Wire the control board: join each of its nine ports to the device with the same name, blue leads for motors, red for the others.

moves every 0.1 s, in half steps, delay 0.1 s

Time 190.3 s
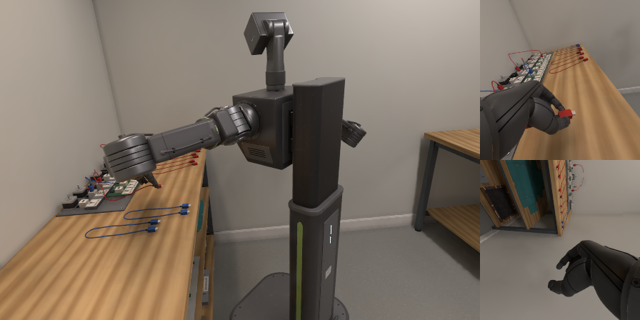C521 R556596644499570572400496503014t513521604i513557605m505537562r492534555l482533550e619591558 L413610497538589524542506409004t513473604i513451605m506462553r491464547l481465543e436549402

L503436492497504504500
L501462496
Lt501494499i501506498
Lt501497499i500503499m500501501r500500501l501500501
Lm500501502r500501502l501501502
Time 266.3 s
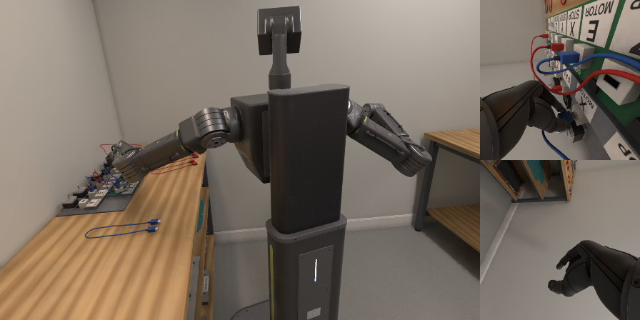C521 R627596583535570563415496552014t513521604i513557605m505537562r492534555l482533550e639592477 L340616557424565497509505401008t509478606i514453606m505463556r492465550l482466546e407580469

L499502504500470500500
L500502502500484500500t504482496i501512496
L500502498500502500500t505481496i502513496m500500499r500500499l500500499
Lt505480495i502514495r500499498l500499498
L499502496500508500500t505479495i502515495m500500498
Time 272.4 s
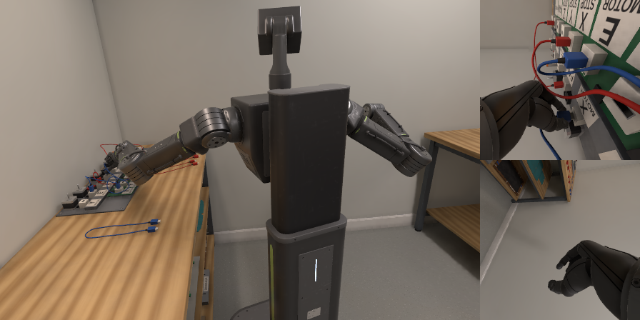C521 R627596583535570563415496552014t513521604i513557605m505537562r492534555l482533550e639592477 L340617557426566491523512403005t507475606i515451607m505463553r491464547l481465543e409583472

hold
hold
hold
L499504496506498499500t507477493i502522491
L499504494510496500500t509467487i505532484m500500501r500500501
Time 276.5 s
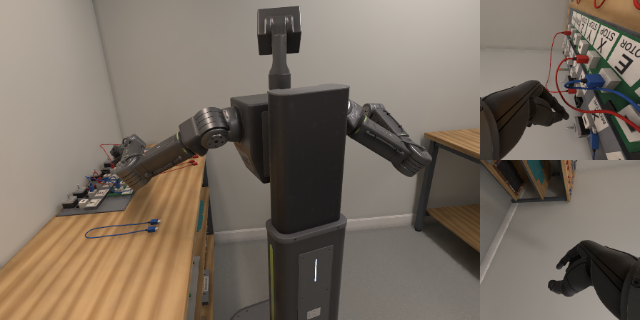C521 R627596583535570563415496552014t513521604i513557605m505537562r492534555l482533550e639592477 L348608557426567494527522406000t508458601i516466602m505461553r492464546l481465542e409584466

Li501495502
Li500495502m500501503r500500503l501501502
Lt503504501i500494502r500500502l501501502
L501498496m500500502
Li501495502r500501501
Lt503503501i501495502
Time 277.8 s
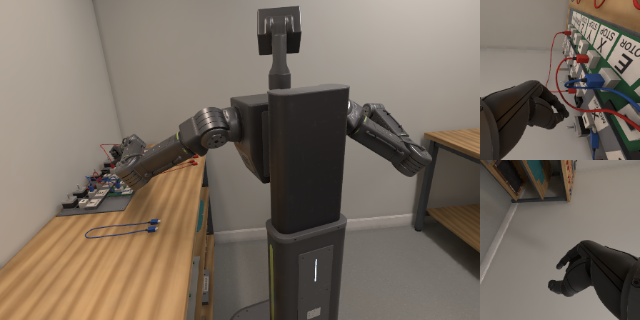C521 R627596583535570563415496552014t513521604i513557605m505537562r492534555l482533550e639592477 L348608557426567494528522406000t508460601i517464603m505463558r492466552l482466547e409584466

L504470490509486483500t501516502i499483504m500501503r500500502l500500501
L506454487514480474500t501521502i498477503m500500504r500501503l500501502
L505446483517474468500t502516501l500501502
L503446482520472465500i498491499l500501502
L499450482520470463500r500500501
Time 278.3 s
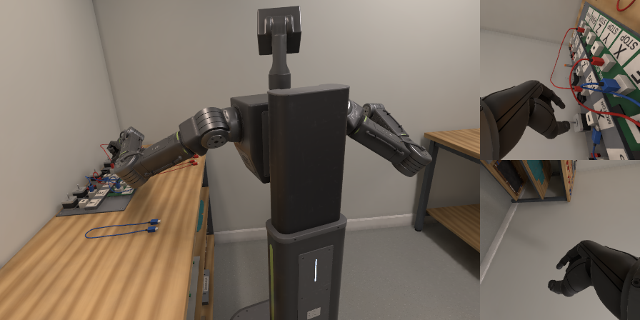C521 R627596583535570563415496552014t513521604i513557605m505537562r492534555l482533550e639592477 L349602555437577492541524412015t510480603i516441607m505463562r492466555l482467549e408583466

L495458481520470463500t501500500i498499499
L489466480520470465500t501500501
L483478481518472464500i499500500
L477486480518472464500
L473492479520470465500t501499500
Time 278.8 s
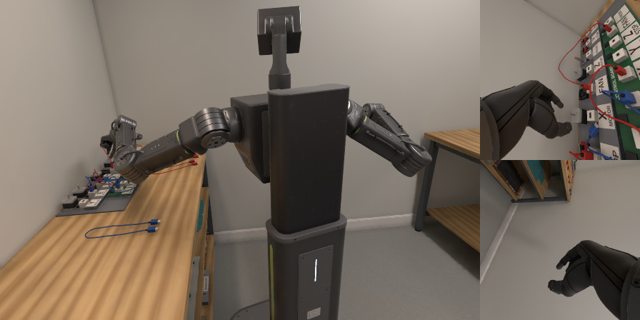C521 R627596583535570563415496552014t513521604i513557605m505537562r492534555l482533550e639592477 L348595551460591493564522426018t511482604i514440606m505463562r492466555l482468550e407580469

L471496479520470465500i499501500
L471498479520470465500t501499500
L469500479520470463500
L469500479520470465500
L469500479520470465500
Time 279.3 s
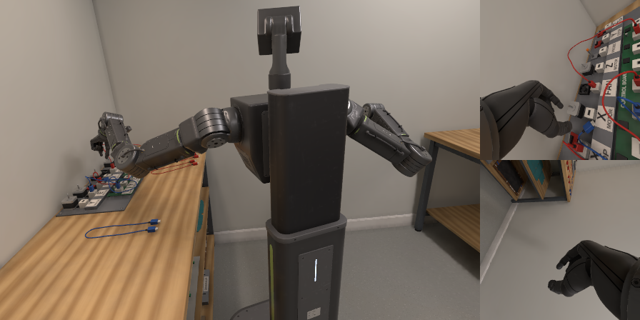C521 R627596583535570563415496552014t513521604i513557605m505537562r492534555l482533550e639592477 L343595548485599501582513444016t512481604i513440606m505463562r492466555l482468550e407578473

L469500477518470464500
L471502479520472465500
L471506479520472465500
L473516479518472466500
L480542485514478474500
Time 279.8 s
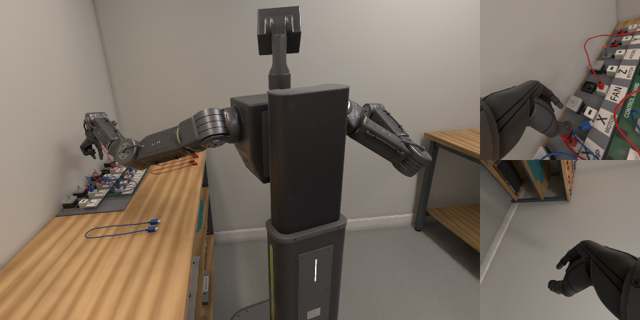C521 R627596583535570563415496552014t513521604i513557605m505537562r492534555l482533550e639592477 L337596544508599514592497462016t512480604i513440606m505463562r492466555l482468550e407574478

L491566492509484481500
L498578500
L504574503
L504554501
L504532499
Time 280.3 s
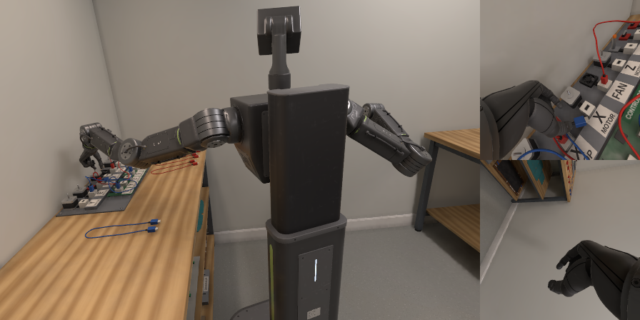C521 R627596583535570563415496552014t513521604i513557605m505537562r492534555l482533550e639592477 L336609543518596520595489470016t512480604i513440606m505463562r492466555l482468550e408574480

L502512498
hold
hold
hold
L504512503
L507526505502498500500
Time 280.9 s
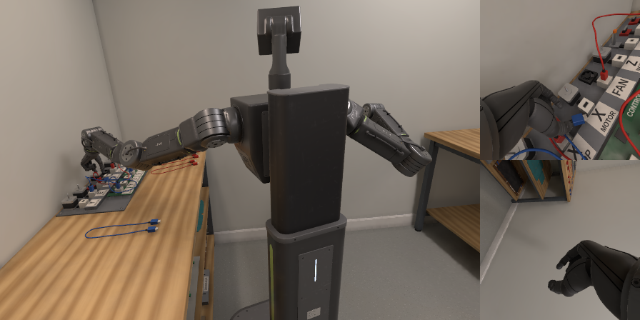C521 R627596583535570563415496552014t513521604i513557605m505537562r492534555l482533550e639592477 L336611544517596520595489470016t512480604i513440606m505463562r492466555l482468550e409575480

L509540508
L509540508
L507528505
L504516501
hold
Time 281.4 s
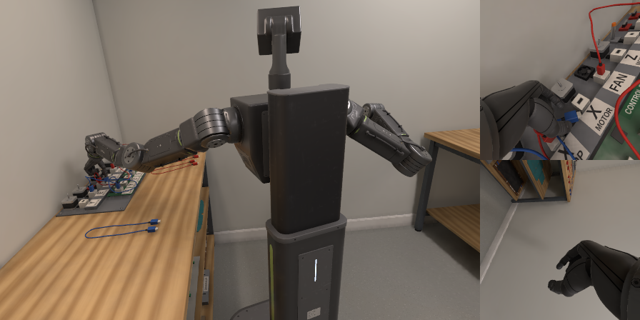C521 R627596583535570563415496552014t513521604i513557605m505537562r492534555l482533550e639592477 L337618545517596521595490470016t512480604i513440606m505463562r492466555l482468550e410578481

hold
Ll501499500
hold
L502502500500500498500
L504506501
L504510501
L506512501
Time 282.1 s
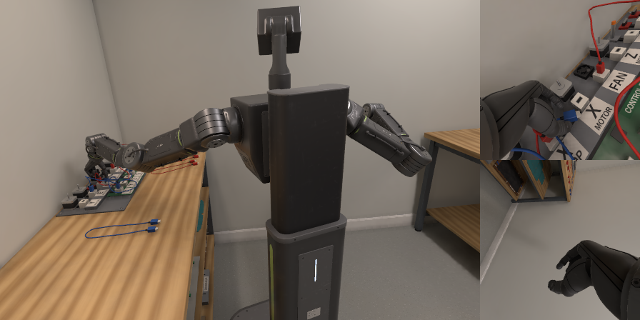C521 R627596583535570563415496552014t513521604i513557605m505537562r492534555l482533550e639592477 L337619545518596521595489470016t512481604i513440606m505463562r492466556l483467550e410578481

L504514501
L504514503l500501501
L504514503500500500500
L504510501
L500498498
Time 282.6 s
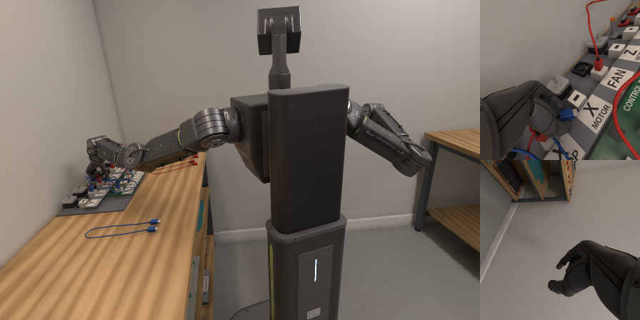C521 R627596583535570563415496552014t513521604i513557605m505537562r492534555l482533550e639592477 L338621546518596521595488470016t512481604i513440606m505463562r492466556l483467550e411578482

hold
hold
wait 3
L502500498
L502502498
L502504498500500502500l499501501
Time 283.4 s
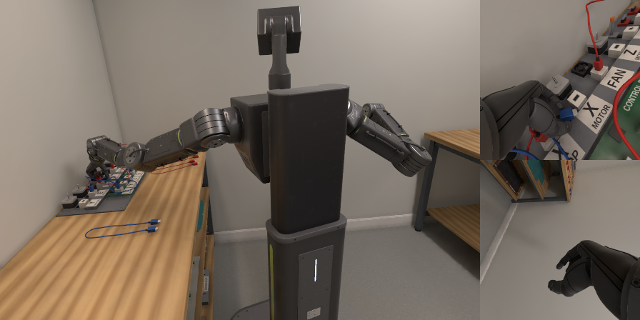C521 R627596583535570563415496552014t513521604i513557605m505537562r492534555l482533550e639592477 L338621546518596520595488470016t512481604i513440606m505463562r492466556l483467550e411578482

L502506498
hold
Ll500500501
hold
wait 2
Lt500495500i500506500
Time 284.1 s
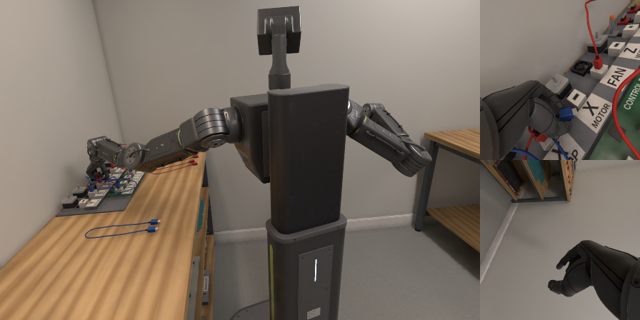C521 R627596583535570563415496552014t513521604i513557605m505537562r492534555l482533550e639592477 L338622546518596520595489470016t512481604i513440606m505463562r492466556l482467550e411579482

Ll501500500
Li500507499
Lt500496500i500507499
L502500498i500504500
Li501504499
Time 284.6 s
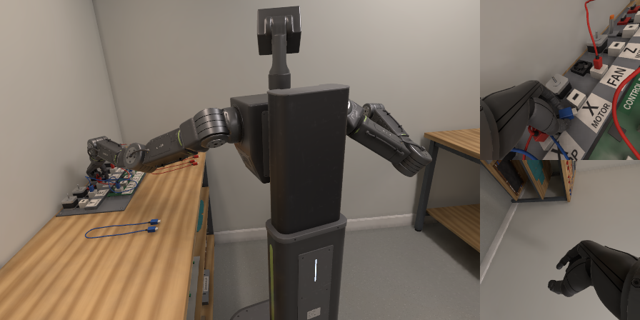C521 R627596583535570563415496552014t513521604i513557605m505537562r492534555l482533550e639592477 L338622546518596520595489470008t512476605i513448606m505463562r492466556l483467549e411579482

Lt501492498i502509497m500500498r500500498l500500499
Lt501488497i502513496m500500497l500500498
Lr500500497l500500498
Lm500500497l500500498
Lr500500498l500500498
